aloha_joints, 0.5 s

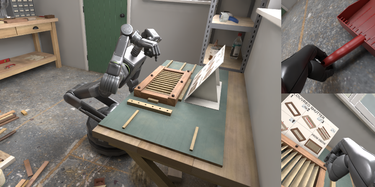R joints 149 71 -41 122 -89 110 -133, 430 -317 1002, 42 1 -91, 91 1 42, 0, tips 21 44 80, 17 48 125, 6 43 74, -10 40 66, -22 39 59. L joints 10 14 -20 38 -32 -37 156, 109 387 24, 2 -11 -99, 23 -97 11, 10, tips 15 -32 125, 22 -58 126, 4 -56 125, -12 -51 121, -27 -54 109. Torso joints 10. Base. Camera 684 -1333 1333, -28 84 -47, 94 34 5
[0.166, 0.252, -0.355, 0.655, -0.558, -0.642, 2.728, 0.10, 0.015, -0.032, 0.125, 0.022, -0.058, 0.126, 0.004, -0.056, 0.125, -0.012, -0.051, 0.121, -0.027, -0.054, 0.109, 2.595, 1.237, -0.709, 2.137, -1.550, 1.914, -2.321, 0.00, 0.021, 0.044, 0.080, 0.017, 0.048, 0.125, 0.006, 0.043, 0.074, -0.010, 0.040, 0.066, -0.022, 0.039, 0.059, 0.010, 0.000, 0.000, 0.000]

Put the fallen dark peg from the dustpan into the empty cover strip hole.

[0.074, 0.264, -0.362, 0.710, -0.598, -0.599, 2.803, 0.00, 0.015, -0.040, 0.123, 0.021, -0.052, 0.125, 0.004, -0.054, 0.124, -0.012, -0.051, 0.121, -0.027, -0.054, 0.109, 2.597, 1.236, -0.709, 2.135, -1.550, 1.915, -2.322, 0.00, 0.021, 0.044, 0.080, 0.017, 0.048, 0.125, 0.006, 0.043, 0.074, -0.010, 0.040, 0.066, -0.022, 0.039, 0.059, 0.009, 0.000, 0.000, 0.000]
